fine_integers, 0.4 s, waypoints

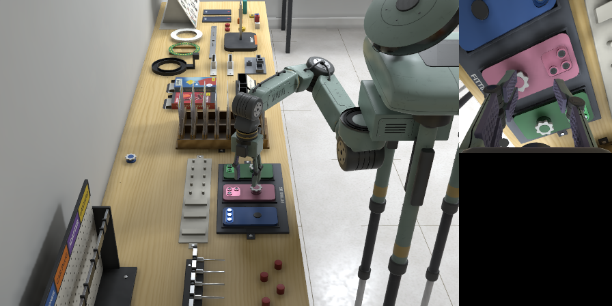R 545 -71 78, 0 0 -100, 91 -43 0, 50. Base. Camera 591 1365 1120, 0 -83 -55, -100 0 -1
54510,-7058,7806,-26503,-16834,-7,5031,0,0,0

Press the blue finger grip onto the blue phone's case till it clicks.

68510,-9307,9887,-29488,-10518,-427,5031,4,-16,-1
